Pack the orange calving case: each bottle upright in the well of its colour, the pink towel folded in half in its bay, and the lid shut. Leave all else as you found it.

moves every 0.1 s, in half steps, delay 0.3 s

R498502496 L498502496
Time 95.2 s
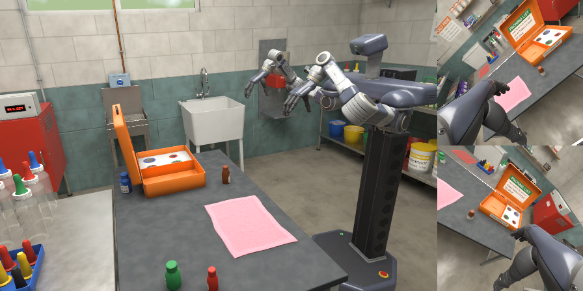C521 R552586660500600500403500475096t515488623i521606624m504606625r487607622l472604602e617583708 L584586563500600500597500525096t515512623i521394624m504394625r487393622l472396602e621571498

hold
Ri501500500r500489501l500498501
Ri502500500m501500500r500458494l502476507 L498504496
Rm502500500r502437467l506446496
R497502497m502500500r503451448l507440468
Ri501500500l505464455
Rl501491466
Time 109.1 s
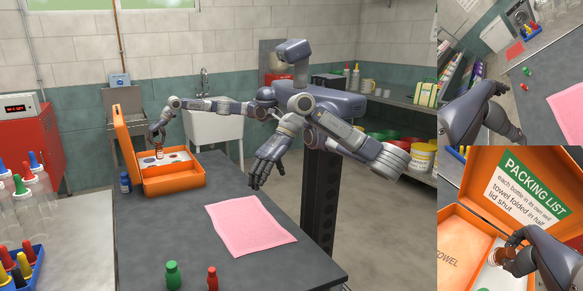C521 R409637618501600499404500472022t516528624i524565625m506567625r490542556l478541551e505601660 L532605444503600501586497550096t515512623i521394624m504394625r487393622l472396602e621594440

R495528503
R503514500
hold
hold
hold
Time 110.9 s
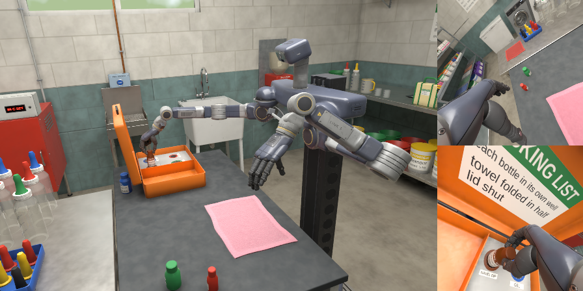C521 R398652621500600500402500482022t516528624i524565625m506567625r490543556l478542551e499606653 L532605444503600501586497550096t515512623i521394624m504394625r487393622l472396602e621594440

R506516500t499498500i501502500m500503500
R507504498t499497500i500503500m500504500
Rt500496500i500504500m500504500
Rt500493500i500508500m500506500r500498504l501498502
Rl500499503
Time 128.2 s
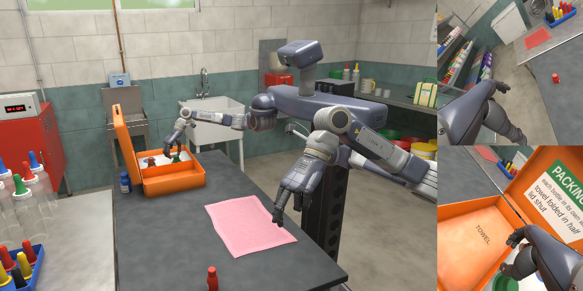C521 R432655612500600500423500436041t515519624i524574625m506575625r490540566l478539559e525618637 L542605401503600501579497561096t515512623i523394624m506394625r490460566l479461560e628593408

R510500393e477502491
R511498394e471500488
R514498394e466498487
R516498395e462498483
R517500394e456498478
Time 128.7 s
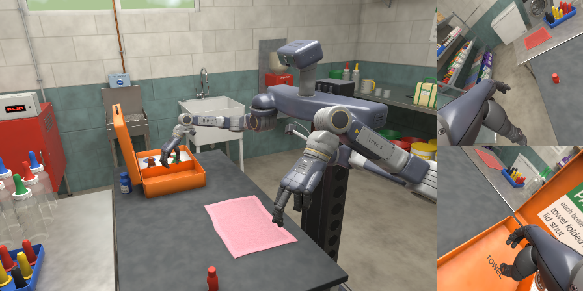C521 R434655583500600500423500436042t515518624i524575625m506575625r490540566l478539560e521620635 L542605401503600501579497561096t515512623i523394624m506394625r490460566l479461560e628593408

R518498395499500502500e450496473
R518498395e446496467
R521498395e443496462
R523498396e439494454
R524500397e439496448
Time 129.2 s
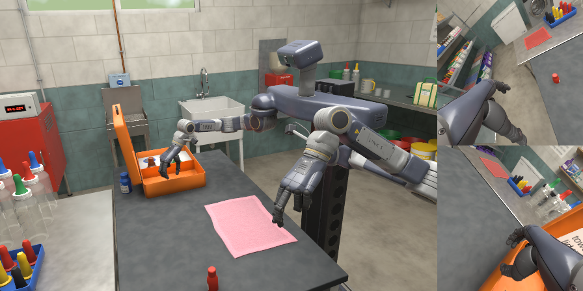C521 R438655553500600500423500436042t515518624i524575625m506575625r490540566l478539560e509619629 L542605401503600501579497561096t515512623i523394624m506394625r490460566l479461560e628593408

R527498397e440496441
R527498397e441496434
R529498398e444496426
R531498398e448496422
R531498398e452494415
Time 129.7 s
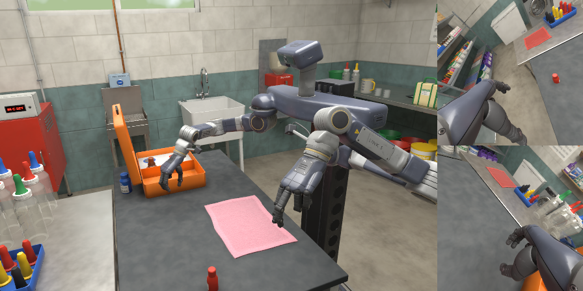C521 R445654524500600500423500436042t515518624i524575625m506575625r490540566l478539560e493617616 L542605401503600501579497561096t515512623i523394624m506394625r490460566l479461560e628593408

R533500399e457494411
R535498401e464494406
R536498402e472494403
R537498400e479492401
R539498402e486492399
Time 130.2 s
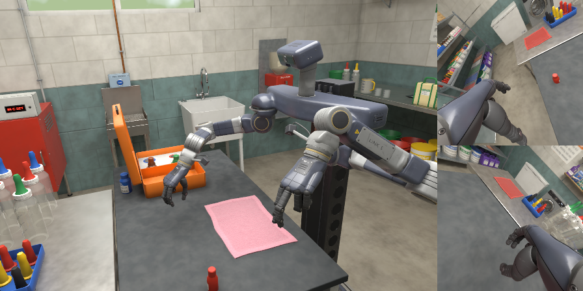C521 R453654495500600500423500436042t515518624i524575625m506575625r490540566l478539560e479616593 L542605401503600501579497561096t515512623i523394624m506394625r490460566l479461560e629593408

R540498403e494492403
R540498403e502490399
R542498404e510490398
R545498404e517490399
R546498405e525490403
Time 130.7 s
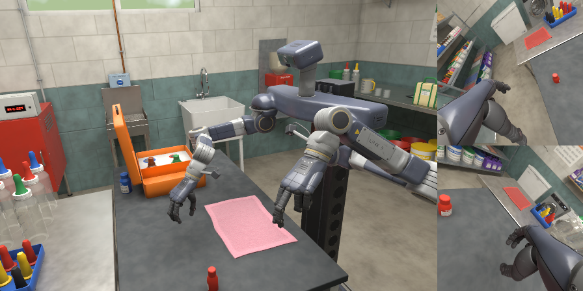C521 R464654468500600500423500436042t515518624i524575625m506575625r490540566l478539560e474613566 L542605401503600501579497561096t515512623i523394624m506394625r490460566l479461560e629593408

R548498407e533492405
R548498407e541486406
R549498408
R548500412
R541510424
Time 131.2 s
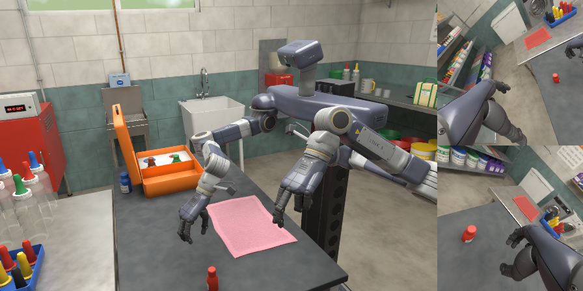C521 R476654440500600501423501436042t515518624i524575625m506575625r490540566l478539560e480610538 L542605401503600501579497561096t515512623i523394624m506394625r490460566l479461560e629593408

R532518441
R520520464
R509518484
R501510496
hold
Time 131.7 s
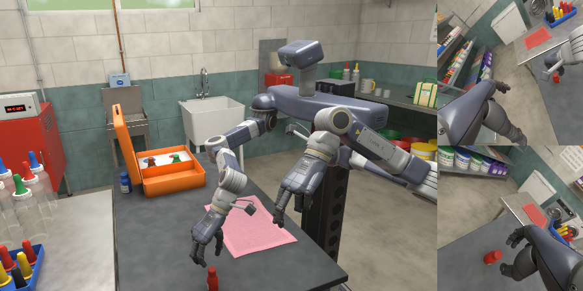C521 R487657419500600501423501436042t515518624i524575625m506575625r490540566l478539560e495608516 L542605401503600501579497561096t515512623i523394624m506394625r490460566l479461560e628593408

hold
hold
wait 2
R500498506
hold
hold
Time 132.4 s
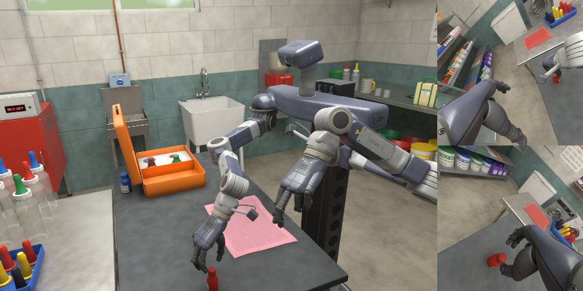C521 R487659418500600500423500436042t515518624i524575625m506575625r490540566l478539560e497609514 L542605401503600501579497561096t515512623i523394624m506394625r490460566l479461560e628593408

hold
R502510504t500504500i500496500m500496500
R500522506t500505500e500506503
R499534507t500505500i500496500m500496500e500510503
R499536507t500504500i500496500m500496500
R502528507t500504500i500496500m500496500
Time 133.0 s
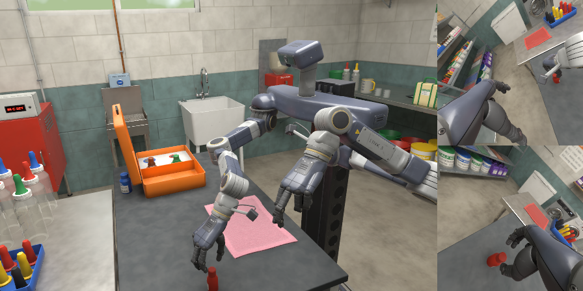C521 R487660418500600500423500436040t515519624i524574625m506574625r490540566l478539560e497610514 L542605401503600501579497561096t515512623i523394624m506394625r490460566l479461560e628593408

R502514504t500504500i500496500m500496500
Rt500504500i500496500m500496500
R502500504t500504500i500496500m500496500
R502500504t500504500i500496500m500496500
R500500503t500504500i500501500m500496500
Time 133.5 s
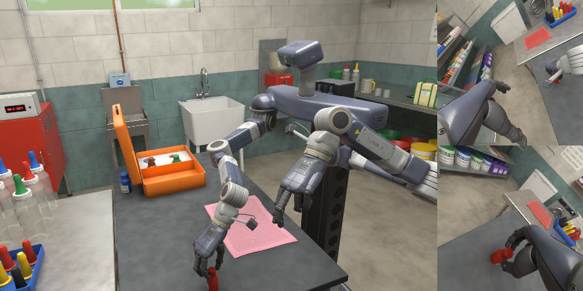C521 R487668419500600500423500436026t515526624i524567625m506567625r490540566l478539560e497613515 L542605401503600501579497561096t515512623i523394624m506394625r490460566l479461560e628593408

Rt500499500i500501500m500495500
Rt500504499i499497500m500499500
R500498503t501511497i499494499m500497498r500500498l501500498 Lt500496501i500507501m500504500
R502488504r500500497 Lt500488501i500515501m500512500
R501474508t501512497i499495498m500496498r500500497l501500497 Li500514500m500512500
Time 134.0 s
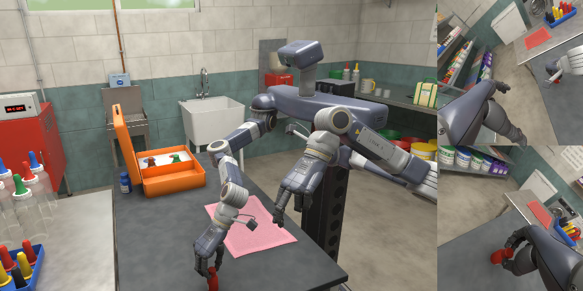C521 R487668419500600500423500436020t515529625i524565625m506562626r490540566l478539560e497613515 L542605401503600501579497561096t515512623i523394624m506394625r490460566l479461560e628593408

R497454519500502500500t501513496i499493498m500495498r500500497 Lt500487500i501511500m500512500
R491436535500504500500t501514496m500494498r500500497l500500498 Lt500488500i501512500m500512500
R486426554498506499500t501516495i499492497m500493497r500500497l500500498e459468536 Lt500487500i500513500m500512500
R484424568500508500500t502517495i499490497m499492497r500500497l500500498 Lt500487500i500512500m500512500
R482426577500508500500t502519494m499491496r500501497l500501498 Lt500489500i500512500m500512500
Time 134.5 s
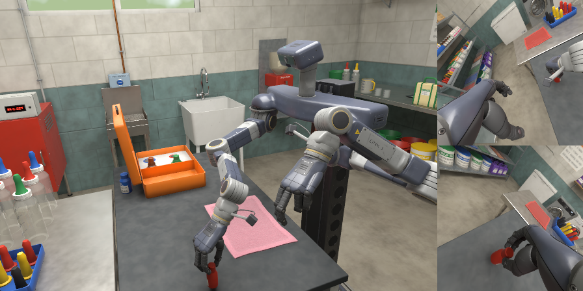C521 R487663421500600500423500436017t515531624i523564625m506562625r490540562l479540556e495611516 L542605401503600501579497561075t515499624i523411625m506407625r490460566l479461560e628593408

R481432581500508500500l500501498 Lt500490500i500505500m500512500
R479448587500508500500i498490497l500501498 Lt500491500i500505500m500505500
R476466593501510498500r499501498l500501498e464494570 Lt500497500m500505500
R474484601501510498500e465496581 Lt500497500
R473494606501508498500 L499498504t500495499i499503499m500504499r500500499l500500499
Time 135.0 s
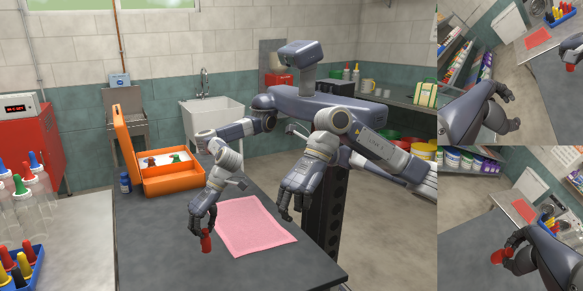C521 R482644438500600499419499442016t515531624i524563625m506562625r491541558l479540553e483604530 L542605401503600501579497561037t515480624i524430625m506427625r490460566l479461560e628593408

R472500607501508498500r500502499 L490498515502502501500t500498500i499500500m500501500r500501500
R472500607500508500500e483512594 L478498529502504504500i500499500
R472500607502508501500e489508596 L461496549505506507500
R475500607503510500500e497512597 L447494568506508508500l500500501
R475500607501510498500e505514596 L437494577507508511500r500499500
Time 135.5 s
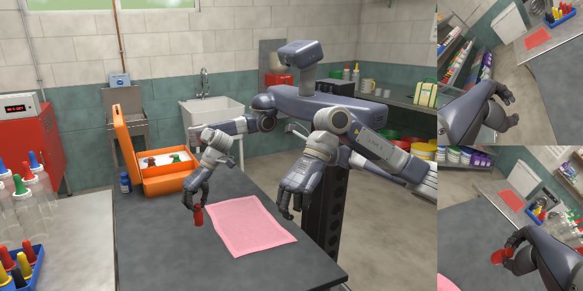C521 R475639465500600499414500448016t515531624i524563625m506562625r490542556l478541551e474606553 L541605402502600502579497561025t515473624i523433625m506433625r490460566l479461559e628593407

R473500606501508498500e512514600 L433496582508510512500
R473498606500508500500e521514602 L432496584509510511500
R473498606500508500500e530514604 L433496582508510509500
R473500606501508498500e538514598 L433496582508510512500
R474498604501508498500e546514594 L433496582508510512500
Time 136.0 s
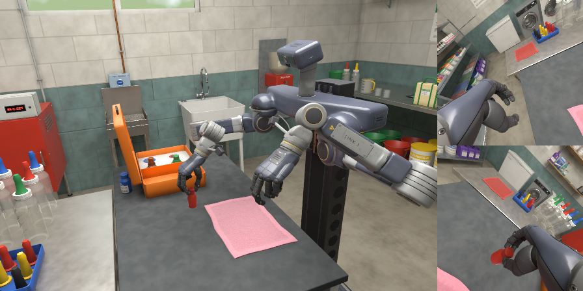C521 R467639494500600500410500456016t515531624i524563625m506562625r490543556l478541551e474609581 L526604420494600508584501554027t515474624i524432625m506432625r490460566l478461560e615591403

R474498604500508500500e556516592 L433496582508510512500
R474500604502510501500e559512585 L433494582508510512500
R473500606502510501500e566514577 L434496581508510512500
R474498604500508500500e571516571 L433496579509510511500
R474498604500508500500e573514562 L433496579509510511500
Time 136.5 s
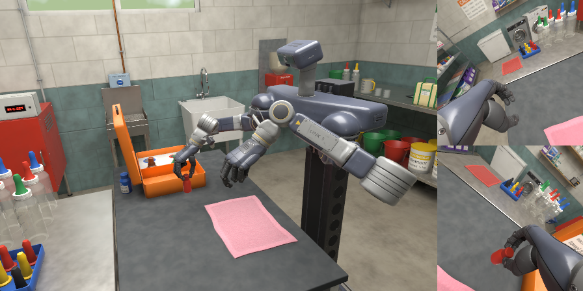C521 R459639523500600499407500463016t515531624i524563625m506562625r490543556l478541551e486613608 L506603442486598516589505546027t515474624i524432625m506432625r490460566l478461560e594586401

R474500604501508498500e571514552 L434496581508510512500
R474498604501508498500e567514541 L434496581510510513500
R474498604502510501500e565512534 L433496579510510513500
R474498604502510501500e561506531 L434496578508510512500
R476498603500508500500e556508524 L435496579508510512500
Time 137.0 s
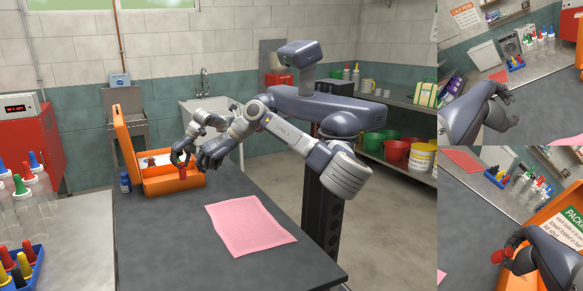C521 R451640552500600500404500471016t515531624i524563625m506562625r490543556l478541551e506617627 L486602465478594526592511538027t515474624i524432625m506432625r490460566l478461560e571584405

R476498603500508500500e548508517 L433498579508510512500
R476498603502510501500e542504515 L433498579508510512500
R476498603502510501500e532498512 L434496578508510512500
R476498603500508500500e522494508 L435496576511510512500
R476496603500508500500e518496507 L432496576511510512500
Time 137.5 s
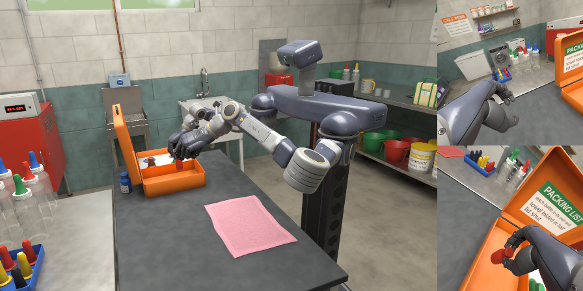C521 R444640581500600500402500479016t515531624i524563625m506562625r490543556l478541551e522620635 L466602488471589536594518530027t515474624i524432625m506432625r490460566l478461560e551585416

R476496603502508501500e509494505 L432496576508508512500
R476498603502508501500e505492504 L432496576508508512500
R476498603502510501500e497488503 L432496576510510513500
R474498601500510500500e493486502 L432496576510510513500
R474496601500508500500e484484500 L434498575508510512500
